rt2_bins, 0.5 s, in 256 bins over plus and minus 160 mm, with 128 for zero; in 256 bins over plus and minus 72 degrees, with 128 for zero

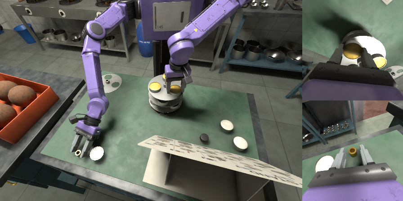R 779 -418 33, 78 -37 -50, -43 -90 0, 44. L 541 -3 149, 0 0 -100, 8 -100 0, 54. Camera 979 -84 613, -63 -4 -78, -1 100 -5

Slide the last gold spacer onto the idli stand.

0 127 129 131 128 128 128 255 128 128 132 128 128 128 59
